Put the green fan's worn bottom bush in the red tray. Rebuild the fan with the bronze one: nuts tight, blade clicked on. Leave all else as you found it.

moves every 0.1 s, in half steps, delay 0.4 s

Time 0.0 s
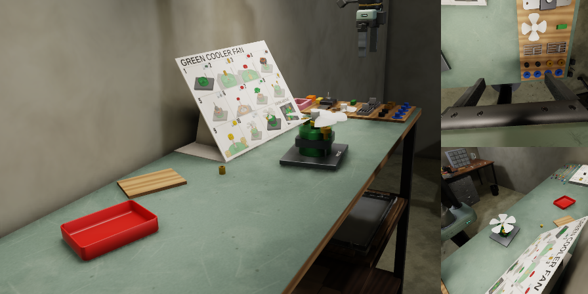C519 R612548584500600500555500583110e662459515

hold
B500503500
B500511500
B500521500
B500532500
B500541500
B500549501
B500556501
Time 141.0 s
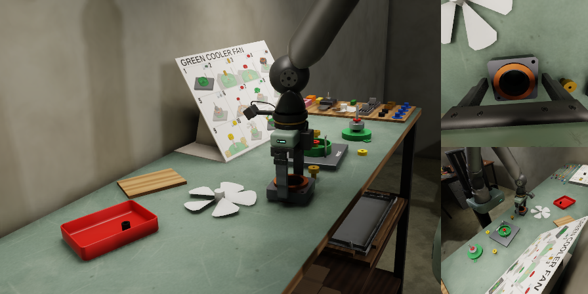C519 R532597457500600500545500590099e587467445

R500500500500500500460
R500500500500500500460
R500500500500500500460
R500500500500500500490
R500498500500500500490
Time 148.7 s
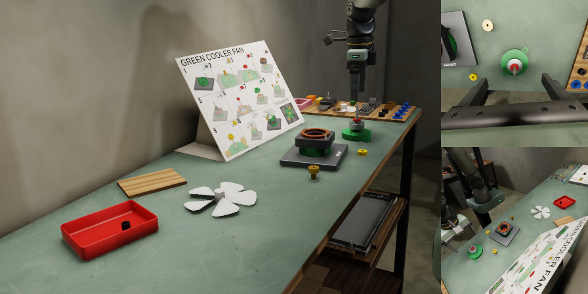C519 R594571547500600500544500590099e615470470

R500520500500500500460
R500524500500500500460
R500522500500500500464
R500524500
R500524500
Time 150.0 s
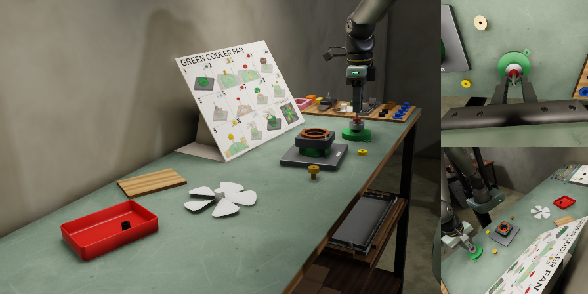C519 R594582547500600500544500590023e614473475

hold
hold
hold
R500496500
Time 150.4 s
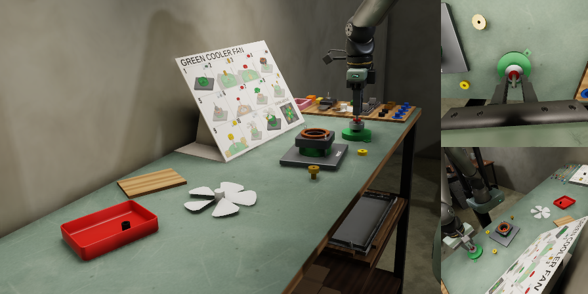C519 R594584547500600500544500590023e614473475

R500486500
R498474499
R495462496
R489454492
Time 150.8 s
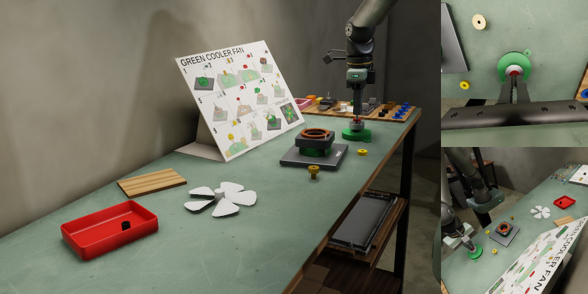C519 R594584547500600500544500590007e614473475

R472452474
R455454456
R441460446
R436468439
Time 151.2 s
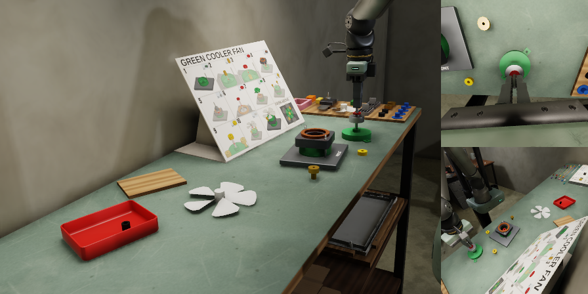C519 R593578546500600500544500590007e615472473

R432474437
R432480434
R429486434
R431490436
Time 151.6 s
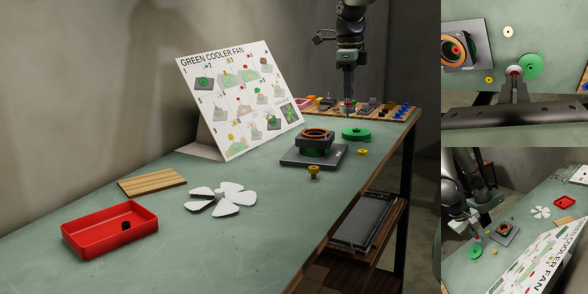C519 R583569536500600500544500590007e613467464

R436498439
R445506446
R462518464
R477524480
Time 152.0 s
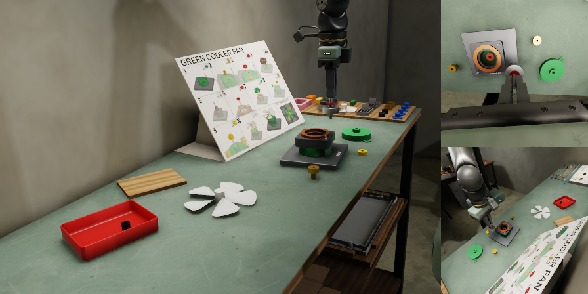C519 R567565522500600500544500590007e610463455

R490528493
R498528496
R500516500
R500504500
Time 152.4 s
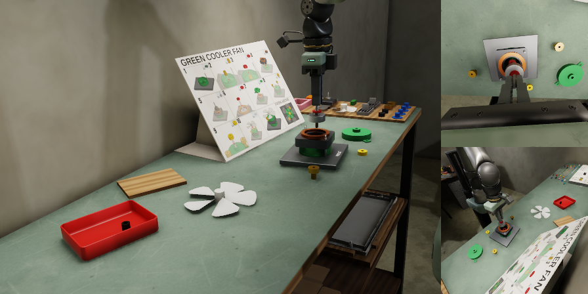C519 R557567512500600500544500590007e607463451

hold
hold
hold
hold
